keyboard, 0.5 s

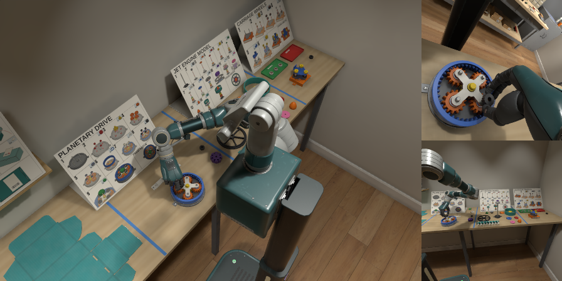R -141 1279 771, -2 100 -3, 42 -2 -91, 18, tips 15 31 124, 23 65 125, 6 63 125, -10 43 56, -22 42 51. Base. Camera 1351, 0 79 61, 100 0 0

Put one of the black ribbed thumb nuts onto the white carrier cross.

> d1 f6 x15
